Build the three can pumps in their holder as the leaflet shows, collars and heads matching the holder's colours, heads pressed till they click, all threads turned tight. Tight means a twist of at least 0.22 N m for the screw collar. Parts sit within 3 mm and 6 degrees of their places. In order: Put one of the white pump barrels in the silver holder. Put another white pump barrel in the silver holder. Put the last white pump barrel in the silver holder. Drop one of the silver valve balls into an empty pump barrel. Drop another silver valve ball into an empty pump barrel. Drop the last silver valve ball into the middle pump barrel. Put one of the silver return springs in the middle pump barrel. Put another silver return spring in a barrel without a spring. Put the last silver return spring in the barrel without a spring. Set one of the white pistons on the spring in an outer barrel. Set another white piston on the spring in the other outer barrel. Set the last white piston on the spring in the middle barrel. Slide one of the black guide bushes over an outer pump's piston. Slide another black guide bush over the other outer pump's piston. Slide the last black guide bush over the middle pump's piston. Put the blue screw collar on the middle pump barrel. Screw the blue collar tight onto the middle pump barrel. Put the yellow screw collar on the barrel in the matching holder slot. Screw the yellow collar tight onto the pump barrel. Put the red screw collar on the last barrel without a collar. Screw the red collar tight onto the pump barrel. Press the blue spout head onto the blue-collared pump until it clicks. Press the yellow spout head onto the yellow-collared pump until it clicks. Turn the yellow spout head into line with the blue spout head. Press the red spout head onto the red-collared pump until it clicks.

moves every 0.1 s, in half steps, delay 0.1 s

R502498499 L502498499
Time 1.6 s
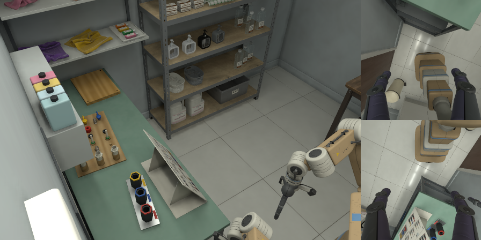C543 R596761413500600500444500417126t500426646i500574647e648686434 L541785365500600500556500583126t500575646i500426647e543702311

B501497500
B502490500
B504481500
B507472500
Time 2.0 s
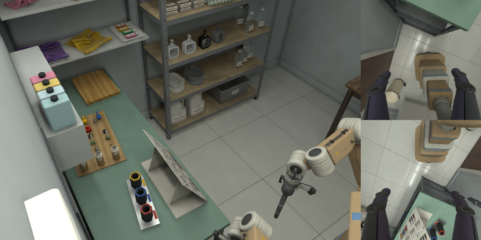C543 R596761415500600500444500417126t500426646i500574647e649686436 L542785367500600500556500583126t500575646i500426647e543702313

B509462500
B511453500
R504498500 B513446500
B515440500
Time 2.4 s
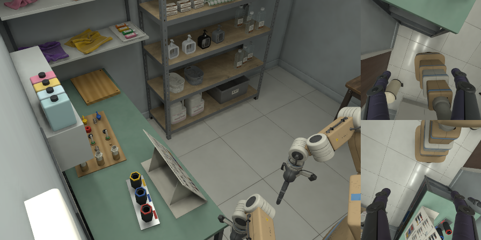C543 R603761431500600500444500417126t500426646i500574647e654686450 L548785383500600500556500583126t500575646i500426647e549702327

B516436500
B516433500
B516430500
B517429499
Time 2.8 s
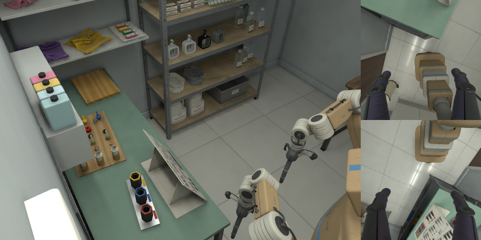C543 R612761457500600500444500417126t500426646i500574647e664686475 L558785409500600500556500583126t500575646i500426647e558702352

B517431499
B515435500
B515438500
B513445500
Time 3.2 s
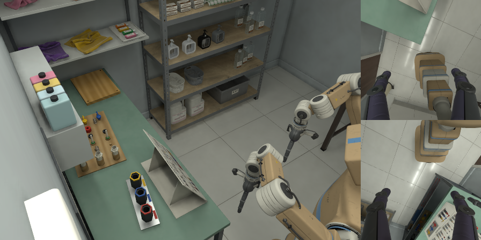C543 R623761485500600500444500417126t500426646i500574647e674686503 L568785437500600500556500583126t500575646i500426647e569702380

B512451500
B509460500
B508468500
B505478500
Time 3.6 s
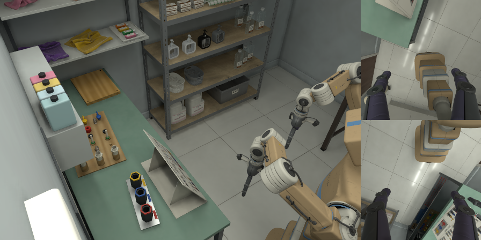C543 R630761503500600500444500417126t500426646i500574647e682685522 L575785455500600500556500583126t500575646i500426647e576702399

B503488500
hold
B502499500
B504499499
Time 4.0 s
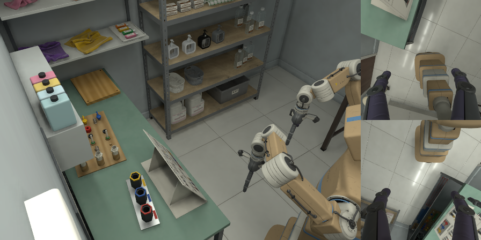C543 R631761507500600500444500417126t500426646i500574647e684685528 L577785459500600500556500583126t500575646i500426647e578702405

L503498501 B507498499
B509497499
B511496499
B514496499
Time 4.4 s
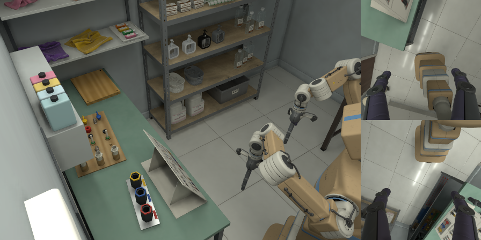C543 R629761510500600500444500417126t500426646i500574647e682686530 L575785462500600500556500583126t500575646i500426647e577702408

B516495499
B518493498
B520492498
B522492498
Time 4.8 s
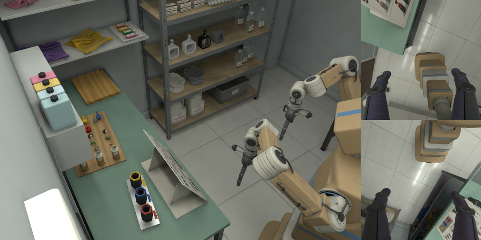C543 R625761516500600500443500418126t500426646i500574647e679686536 L571785468500600500557500582126t500575646i500426647e572702414

B525491498
B527490497
B528490497
B530489497
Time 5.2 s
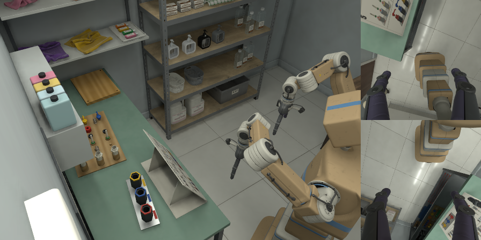C543 R619761525500600500443500418126t500426646i500574647e673686544 L564785478500600500557500582126t500575646i500426647e566702423

B532488497
B534487496
B536487496
B537486496
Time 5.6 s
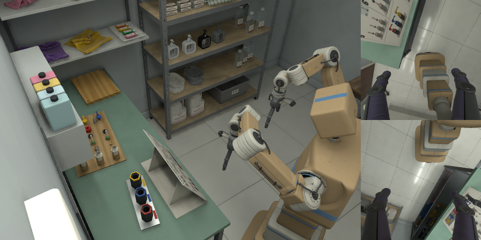C543 R612761538500600500442500419126t500426646i500574647e666686556 L556785491500600500558500581126t500575646i500426647e558702435

B539486496
B540485496
B541485496
B543484496
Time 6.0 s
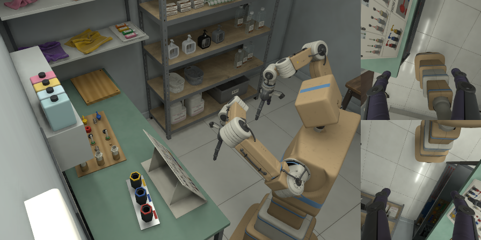C543 R604761551500600500441500419126t500426646i500574647e658686570 L548785505500600500559500581126t500575646i500426647e548702451

B545483496
B545483496
B546483495
B547483495
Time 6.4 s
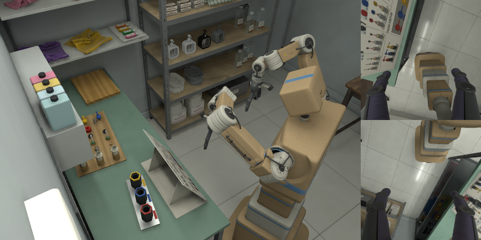C543 R593761570500600500440500420126t500426646i500574647e648686586 L536785524500600500560500580126t500575646i500426647e537702468

B549482495
B549481495
B549481495
B549482495
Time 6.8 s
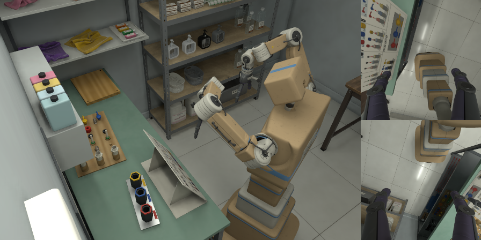C543 R583761589500600500439500421126t500426646i500574647e638686604 L525785544500600500561500579126t500575646i500426647e525702488

B551481495
B551481495
B552481495
B551481495
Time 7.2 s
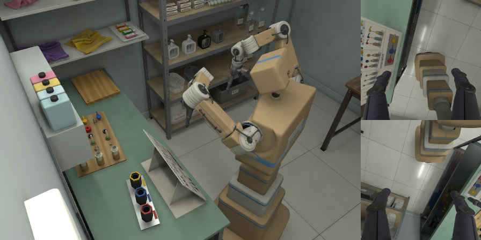C543 R572761608500600500438500422126t500426646i500574647e628686623 L514785564500600500562500578126t500575646i500426647e513702508

B550481495
B551481495
B551481495
B549481495
